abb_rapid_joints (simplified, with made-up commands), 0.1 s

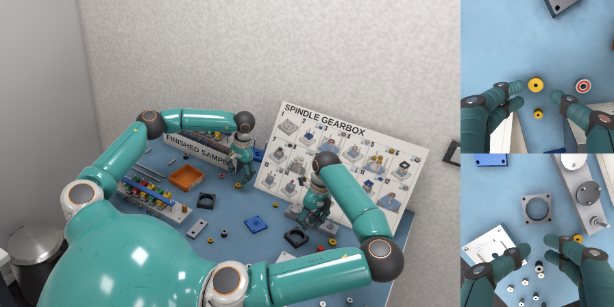R joints 133 87 -91 109 111 -90 75, 477 -276 115, 0 0 -100, 90 -43 0, 16, tips 0 -17 146, 12 16 147, -12 17 147. L joints 125 39 -84 68 -77 89 136, 596 41 57, 0 0 -100, 17 99 0, 33, tips 0 26 146, 12 -24 147, -12 -24 146. Torso joints 377. Base. Camera -378 -455 1014, 69 38 -62, 53 -85 7
T_ROB_R: MoveAbsJ [133.3,86.6,-91.4,108.6,110.6,-90.4,74.7], v10, fine, tool0;
T_ROB_R: g_MoveTo 16.1;
T_ROB_R: Set_thumb [0.0,-16.9,145.8];
T_ROB_R: Set_index [11.5,16.2,146.8];
T_ROB_R: Set_middle [-11.5,16.5,146.6];
T_ROB_L: MoveAbsJ [125.4,39.4,-84.2,68.3,-76.6,89.2,136.1], v10, fine, tool0;
T_ROB_L: g_MoveTo 32.7;
T_ROB_L: Set_thumb [0.0,25.7,145.5];
T_ROB_L: Set_index [11.5,-24.0,146.7];
T_ROB_L: Set_middle [-11.5,-24.2,146.5];
Set_torso [377.4];
Set_base [0.0,0.0,0.0];

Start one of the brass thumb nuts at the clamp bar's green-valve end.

T_ROB_R: g_MoveTo 16.0;
T_ROB_R: Set_middle [-11.5,16.2,146.5];
T_ROB_L: MoveAbsJ [124.8,39.1,-84.4,68.4,-77.1,88.4,136.2], v60, fine, tool0;
T_ROB_L: g_MoveTo 33.0;
T_ROB_L: Set_thumb [0.0,25.7,145.2];
T_ROB_L: Set_index [11.5,-24.4,146.8];
T_ROB_L: Set_middle [-11.5,-24.3,146.5];
Set_base [0.0,-0.1,0.0];
